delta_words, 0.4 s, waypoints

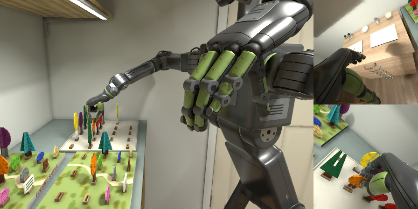R -292 332 1025, -13 99 -2, -99 -13 -8, 0, tips 15 38 124, 24 53 125, 6 53 125, -10 40 66, -21 39 60. L 96 78 284, 0 100 0, 93 0 37, 96, tips 15 12 123, 21 -106 124, 4 -106 125, -13 -107 122, -28 -104 102. Base. Camera 1282, 1 24 97, 100 -2 0

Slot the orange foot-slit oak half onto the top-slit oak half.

R right 9 up 90 near 29 ccw 15 close 1t506541477i496481490m498480489r500500495l501501496 L right 1 tipaway 0 B500500500
